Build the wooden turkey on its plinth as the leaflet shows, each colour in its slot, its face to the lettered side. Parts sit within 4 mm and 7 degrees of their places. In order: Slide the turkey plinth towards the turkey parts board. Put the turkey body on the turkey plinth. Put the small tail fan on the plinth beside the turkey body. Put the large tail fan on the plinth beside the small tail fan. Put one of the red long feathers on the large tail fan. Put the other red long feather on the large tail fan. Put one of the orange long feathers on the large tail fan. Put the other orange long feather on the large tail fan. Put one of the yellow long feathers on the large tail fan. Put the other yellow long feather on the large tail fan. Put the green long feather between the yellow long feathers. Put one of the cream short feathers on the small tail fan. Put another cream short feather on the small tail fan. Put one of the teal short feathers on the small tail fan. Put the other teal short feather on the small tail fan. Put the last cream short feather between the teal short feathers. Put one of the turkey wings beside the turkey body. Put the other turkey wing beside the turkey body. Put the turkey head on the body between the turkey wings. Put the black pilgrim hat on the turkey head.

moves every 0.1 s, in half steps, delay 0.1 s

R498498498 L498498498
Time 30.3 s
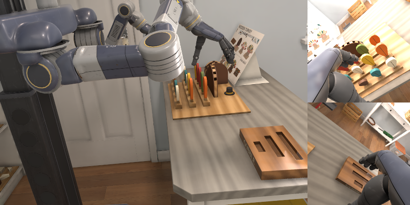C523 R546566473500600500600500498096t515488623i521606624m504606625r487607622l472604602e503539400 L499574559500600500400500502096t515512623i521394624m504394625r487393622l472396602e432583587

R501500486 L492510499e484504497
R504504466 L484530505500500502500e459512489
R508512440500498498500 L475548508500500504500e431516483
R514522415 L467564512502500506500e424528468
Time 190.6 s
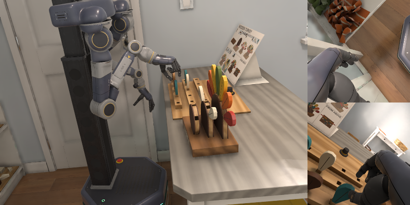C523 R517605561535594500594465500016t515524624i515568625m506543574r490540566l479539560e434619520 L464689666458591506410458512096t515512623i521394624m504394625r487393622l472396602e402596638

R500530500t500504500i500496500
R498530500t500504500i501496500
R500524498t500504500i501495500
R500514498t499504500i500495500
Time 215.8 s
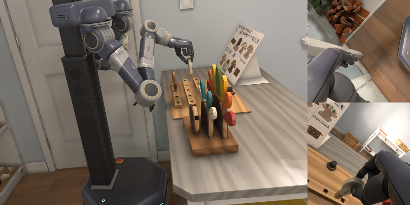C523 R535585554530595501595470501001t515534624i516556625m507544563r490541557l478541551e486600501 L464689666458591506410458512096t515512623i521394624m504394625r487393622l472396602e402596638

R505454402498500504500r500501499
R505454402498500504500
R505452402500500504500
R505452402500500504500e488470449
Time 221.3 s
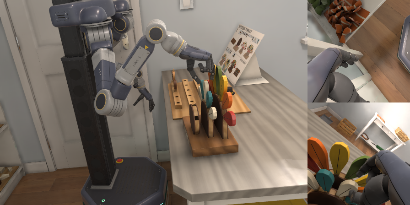C523 R539580474520598500598480504018t515524624i515570626m507544569r490541561l478540555e454594470 L464689666458591506410458512096t515512623i521394624m504394625r487393622l472396602e402596638

R477500599498500498500m500499504r500500502
R476504605498500498500r499501502l501499503e511512517
R478504607498500498500e517510513
R482504607498500498500m499501501r500501501e531508514
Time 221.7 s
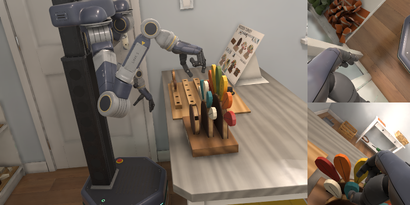C523 R534580494522597498597478505018t515523625i515570626m507543573r490540565l478539558e456598474 L464689666458591506410458512096t515512623i521394624m504394625r487393622l472396602e402596638

R488506607498500496500e543502517
R496510606498500496500
R504512605498500498500
R510514605496500498500
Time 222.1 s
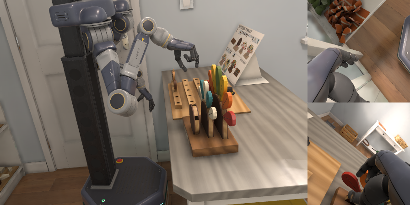C523 R532582517525597496597475505019t515523625i515571626m506543574r490540566l479539560e465599478 L464689666458591506410458512096t515512623i521394624m504394625r487393622l472396602e402596638

R514516605496500496500
R508518605498500496500e569486545
R496518604498500496500e568484551
R486518603496500496500e565488565
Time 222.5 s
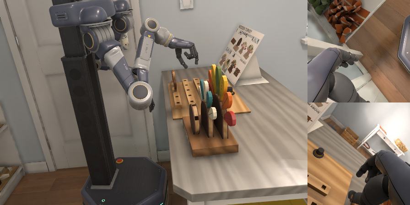C523 R535585541527596494596473505019t515523625i515571626m506543574r490540566l479539560e482596486 L464689666458591506410458512096t515512623i521394624m504394625r487393622l472396602e402596638

R481516603496500496500e561488575
R480514587498500496500e545490567
R481512565
R484510551500500498500
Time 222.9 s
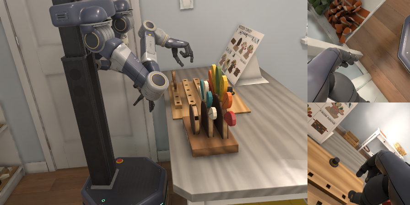C523 R532589562530595491595470505019t515523625i515571626m506543574r490540566l479539560e495593501 L464689666458591506410458512096t515512623i521394624m504394625r487393622l472396602e402596638

R484510549
R486508551500500498500e489530565
R486510549498500498500e464552578
R483514547e463544569
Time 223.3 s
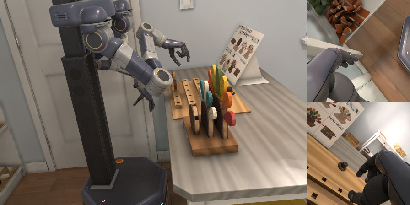C523 R529591574531595491595469505019t515523625i515571626m506543574r490540566l479539560e497595514 L464689666458591506410458512096t515512623i521394624m504394625r487393622l472396602e402596638

R482514549498500498500e474526556
R479520563498500496500e482514559
R474526582498500496500e487506569
R471532594498500496500
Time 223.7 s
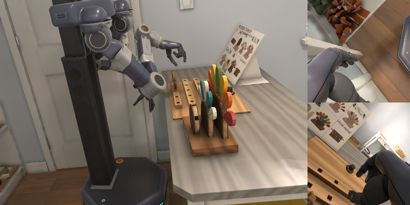C523 R526595586532594489595468505019t515523625i515571626m506543574r490540566l479539560e491602528 L464689666458591506410458512096t515512623i521394624m504394625r487393622l472396602e402596638

R471536596498500496500
R473540590498500496500
R476544584
R481542567500500498500
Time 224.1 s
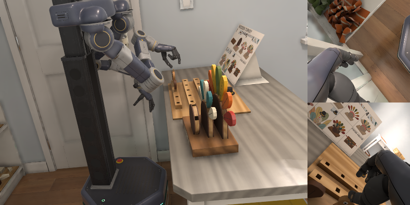C523 R520603607535593487594465506019t515523625i515571626m506543574r490540566l479539560e489600544 L464689666458591506410458512096t515512623i521394624m504394625r487393622l472396602e402596638

R487536543
R492522522
hold
hold
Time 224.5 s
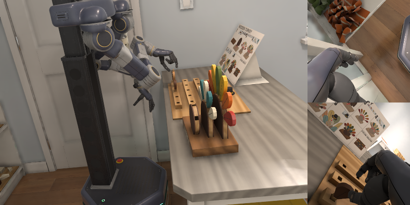C523 R517611618536592486593464506019t515523625i515571626m506543574r490540566l479539560e486600551 L464689666458591506410458512096t515512623i521394624m504394625r487393622l472396602e402596638

hold
hold
hold
R498500496
hold
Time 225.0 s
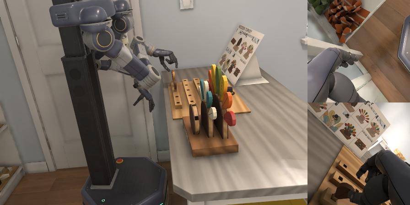C523 R517611618536592487593465506019t515523625i515571626m506543574r490540566l479539560e486600551 L464689666458591506410458512096t515512623i521394624m504394625r487393622l472396602e402596638

hold
hold
R500512498t500506500i500494500
R500524498
R500532498t499506500i500494500
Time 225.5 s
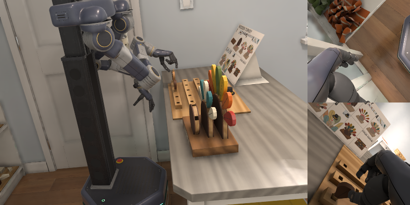C523 R517612618536592487593465506017t515524625i515569626m506543574r490540566l479539560e486600550 L464689666458591506410458512096t515512623i521394624m504394625r487393622l472396602e402596638

R500532498t500505500i501494500
R498522498t500505500i501494500
R498512498t500505500i500493500
Rt500505500i500494500
